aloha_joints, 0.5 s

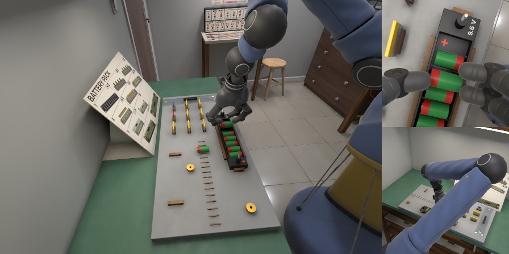R joints -22 134 20 128 -74 24 -18, 531 -486 898, -12 -23 -97, -96 29 5, 32, tips 0 -28 159, 15 24 159, -15 28 160. Torso joints 470. Base. Camera 930 -92 1332, -40 -66 -64, -83 55 -5
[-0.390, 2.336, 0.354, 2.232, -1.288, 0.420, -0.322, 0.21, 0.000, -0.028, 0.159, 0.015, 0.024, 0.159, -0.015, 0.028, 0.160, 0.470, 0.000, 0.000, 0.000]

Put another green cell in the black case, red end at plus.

[-0.426, 2.329, 0.350, 2.239, -1.266, 0.386, -0.294, 0.11, 0.000, -0.023, 0.157, 0.015, 0.023, 0.159, -0.015, 0.023, 0.158, 0.470, 0.000, 0.000, 0.000]
